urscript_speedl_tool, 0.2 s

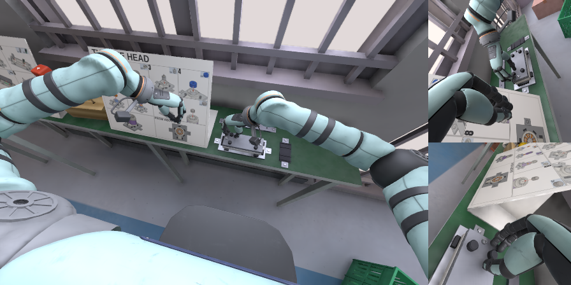R 47 493 312, 0 100 0, -85 0 53, 21, tips 13 23 105, 20 56 106, 6 56 105. L -128 380 297, 0 100 0, -96 0 -28, 0, tips 13 -35 105, 20 -42 105, 6 -42 106. Base. Head 14 52. Camera 1324, -3 87 49, 100 4 0

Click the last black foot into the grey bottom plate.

speedl(in_tool([-0.005, 0.012, -0.047, 0.00, 0.00, 0.00]), a=5) # right
rq_move(188) # right
set_thumb([0.000, 0.000, 0.000]) # right
set_index([0.000, 0.000, 0.000]) # right
set_middle([0.000, 0.000, 0.000]) # right
speedl(in_tool([0.000, 0.000, 0.000, 0.00, 0.00, 0.00]), a=5) # left
rq_move(255) # left
set_thumb([0.000, 0.000, 0.000]) # left
set_index([0.000, 0.000, 0.000]) # left
set_middle([0.000, 0.000, 0.000]) # left
set_base([0.000, 0.000, 0.00])
set_head([0.00, 0.00])
